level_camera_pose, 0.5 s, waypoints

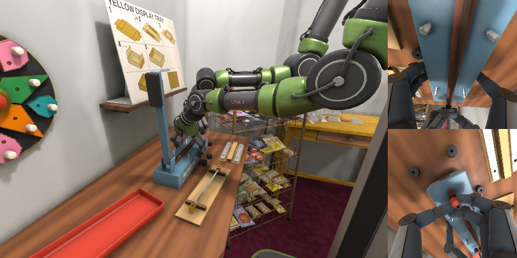R 12 308 750, 9 99 -8, 75 -12 -66, 0, tips 0 -6 127, 12 15 132, -12 -1 126. L -11 340 673, 11 95 29, -94 0 35, 79, tips 0 48 145, 12 -48 146, -12 -48 146. Base. Camera 382, 1 35 94, 100 -2 0
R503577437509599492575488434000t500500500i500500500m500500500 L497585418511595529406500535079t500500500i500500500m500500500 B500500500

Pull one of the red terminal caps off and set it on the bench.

R503577437509599492574488434000t500509495i500483488m500497498 L498586418511595529406500534064t500460491i500533495m500533495
